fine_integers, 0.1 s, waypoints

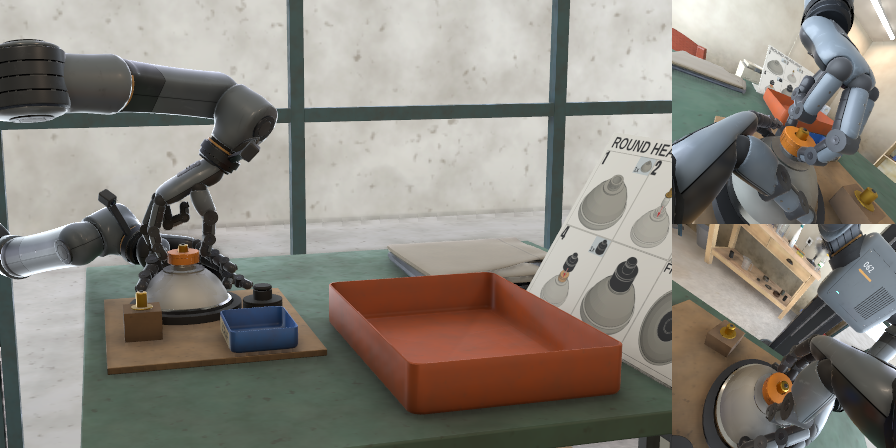R 535 -104 103, 0 2 -100, -100 -4 0, 46, tips 17 13 124, 26 76 125, 6 76 125, -13 41 59. L 537 -103 51, 11 -91 -40, -99 -8 -9, 96, tips 21 16 121, 31 -120 117, 6 -109 123, -22 -144 97. Base. Camera 590 -1480 388, 13 98 -18, 99 -13 -1
53508,-10371,10345,-22620,21632,183,4632,1659,1284,12364,2615,7575,12506,560,7559,12467,-1335,4109,5870,53722,-10323,5062,15542,-15271,11060,9600,2091,1622,12070,3055,-11972,11692,560,-10913,12327,-2186,-14415,9708,0,0,0

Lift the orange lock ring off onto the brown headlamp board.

53623,-10532,10305,-18759,25097,261,5475,1659,1084,12364,2695,8159,12501,560,8097,12461,-1335,4009,6470,53834,-10241,4368,15643,-15279,10733,9600,1746,597,12396,3068,-11977,11700,560,-9704,12535,-2215,-14377,9729,-3,2,0
